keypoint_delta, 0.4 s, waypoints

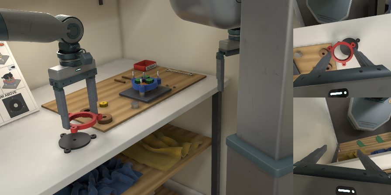R 295 454 1152, 0 100 0, -89 0 -45, 128. L -221 425 884, 0 100 0, -65 0 -76, 91. Base. Camera 486, -3 39 92, 100 7 0

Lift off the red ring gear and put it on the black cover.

R500500500500500500500500500 L479512468503500503497501496 B500500500
